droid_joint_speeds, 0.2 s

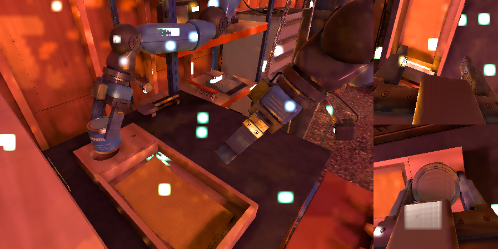R joints 0 38 59 0 -67 -1, 763 -214 113, 50 1 -87, 1 -100 0, 71. L joints -1 27 87 27 -94 -78, 649 105 175, 29 -46 -84, -96 -14 -26, 94. Torso joints 668. Base. Camera 923 248 416, -59 -59 -56, -70 72 -2

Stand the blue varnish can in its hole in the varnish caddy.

[0.01, 0.17, -0.35, 0.01, 0.18, 0.01, 0.35, 0.00, 0.00, 0.00, 0.00, 0.00, 0.00, 0.00, 0.000, 0.000, 0.000, 0.00]
